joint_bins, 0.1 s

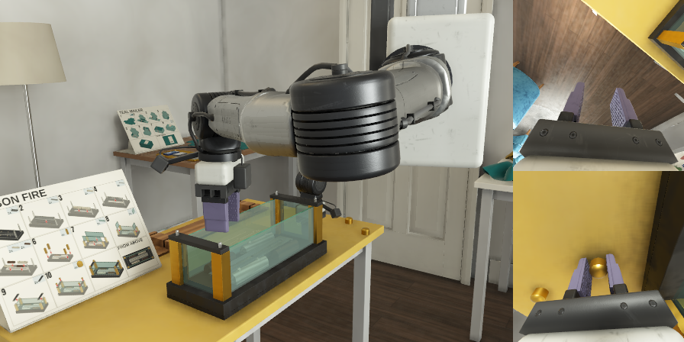R joints 41 67 -92 113 49 -56 80, 309 -359 815, 0 0 -100, 38 93 0, 26. L joints 77 82 -84 135 84 -87 52, 340 361 1109, 0 0 -100, -1 -100 0, 44. Torso joints 459. Base. Camera 74 1080 1369, 27 -94 -23, -96 -27 -3

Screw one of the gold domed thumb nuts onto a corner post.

131 133 130 136 131 123 127 3 128 128 128 128 128 128 128 119 128 128 128 128
